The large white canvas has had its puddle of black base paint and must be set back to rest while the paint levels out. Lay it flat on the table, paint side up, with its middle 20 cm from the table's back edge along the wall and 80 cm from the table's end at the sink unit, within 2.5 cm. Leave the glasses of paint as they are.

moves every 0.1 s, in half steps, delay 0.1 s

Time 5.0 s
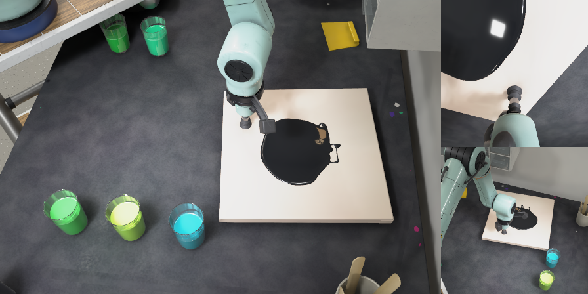C555 R505685385500600500420500440000e472552413

R516500470
R510500478
R505500489
R502500496
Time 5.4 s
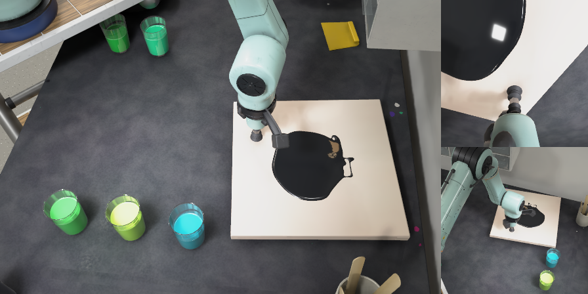C555 R507685380500600500420500440000e472554410

hold
hold
R500500500500500500530
hold
hold
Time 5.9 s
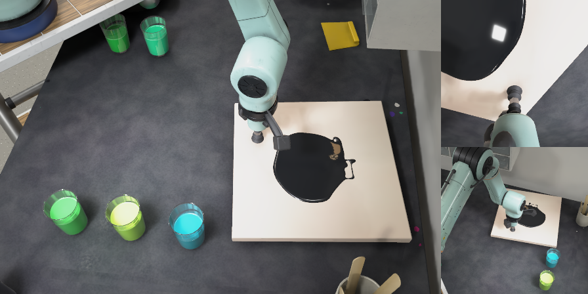C555 R507685380500600500420500440000e472554410

hold
hold
hold
R497498501
R497494501
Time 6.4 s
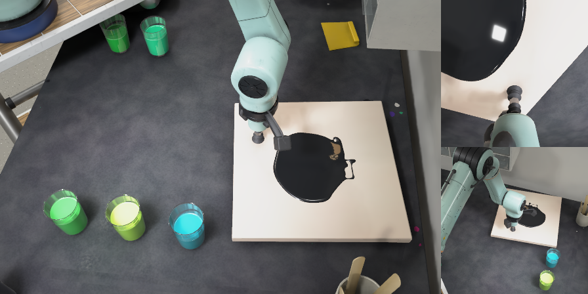C555 R508684380500600500420500440040e472554410

R497484501
R496468503
R496446505
R490422506
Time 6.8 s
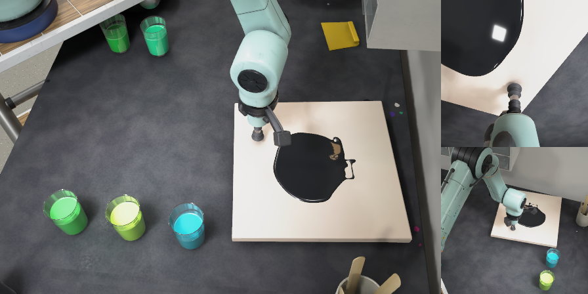C555 R507678380500600500420500440040e469548411

R482412509
R476410513
R476424513
R479444512
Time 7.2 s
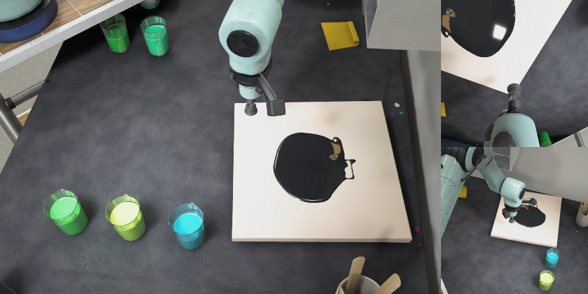C555 R503658383500600500420500440040e459534416

R487468509
R493486506
hold
hold
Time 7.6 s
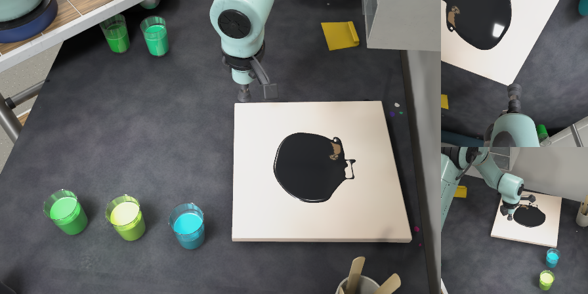C555 R501656383500600500420500440040e457530417

hold
hold
hold
hold
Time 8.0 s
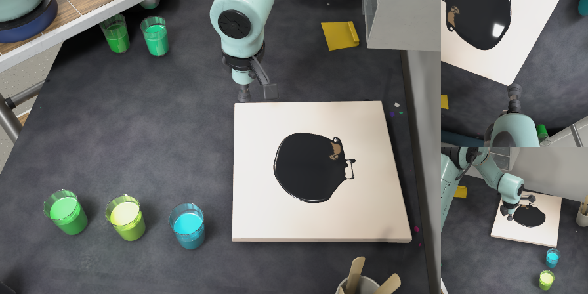C555 R501656383500600500420500440040e457531417

hold
hold
hold
hold
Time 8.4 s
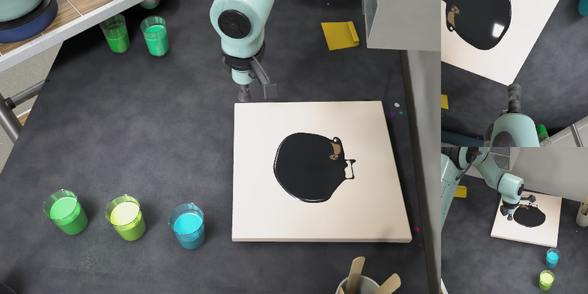C555 R501656383500600500420500440040e457531417

done
